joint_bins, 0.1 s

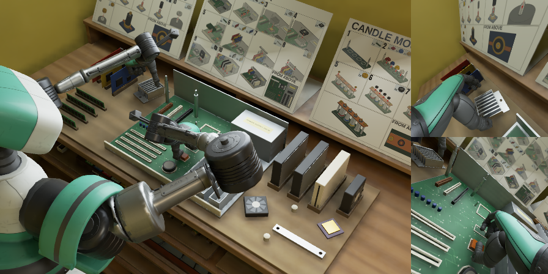R joints -54 136 53 121 51 -64 100, 525 -141 31, 10 -1 -99, 98 -16 11, 16, tips 15 26 103, 17 69 108, 6 44 74, -10 40 66, -22 39 59. L joints 89 0 -59 39 21 -94 98, 724 111 84, 19 -9 -98, -41 -91 0, 79, tips 15 0 124, 24 -94 125, 6 -94 125, -10 -40 66, -22 -39 59. Torso joints 213. Base. Camera -352 -671 1026, 65 35 -68, 47 -88 0

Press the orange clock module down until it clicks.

130 128 129 128 131 127 126 49 128 128 128 128 128 128 128 128 128 128 128 128 128 128 128 128 127 128 126 128 129 128 210 128 128 128 128 128 128 128 128 128 128 128 128 128 128 128 128 128 128 128
